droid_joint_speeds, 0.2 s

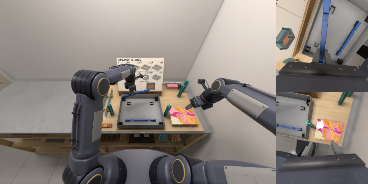R joints 10 -7 -4 114 -15 56 -25, 368 -331 261, 25 7 -97, 26 -97 0, 60. L joints -31 49 -19 71 -3 67 -52, 550 48 178, -1 -3 -100, -94 -34 2, 15. Torso joints 577. Base. Head 0 47. Camera 52 -1 731, 68 0 -73, 0 -100 0

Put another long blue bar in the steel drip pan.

[0.00, 0.00, 0.00, 0.00, 0.00, 0.00, 0.00, 0.45, 0.06, 0.17, 0.18, -0.12, -0.12, -0.08, -0.50, 1.00, 0.000, 0.000, 0.000, 0.00, 0.00, 0.00]
